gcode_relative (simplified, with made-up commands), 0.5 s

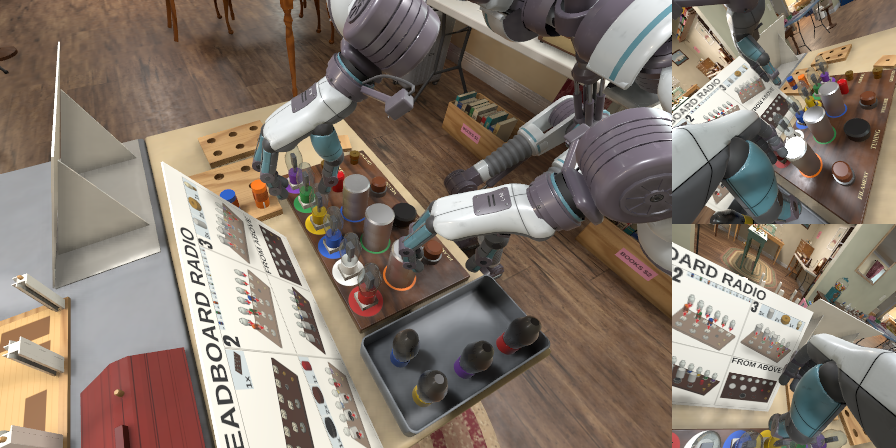R 846 240 195, -1 0 -100, 96 -27 -1, 47, tips 22 24 153, 30 91 155, 5 92 155. L 668 410 140, 0 0 -100, -88 47 0, 64, tips 21 -16 153, 30 -100 155, 5 -100 155. Camera 921 612 562, -21 -59 -78, -95 33 1

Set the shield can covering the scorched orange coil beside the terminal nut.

T1 G91 G1 X38.1 Y-83.9 Z1.5 A-0.2 B-0.2 C-34.0 S47.0
T2 G91 G1 X30.1 Y-46.1 Z0.9 A-0.2 B0.2 C0.6 S63.4
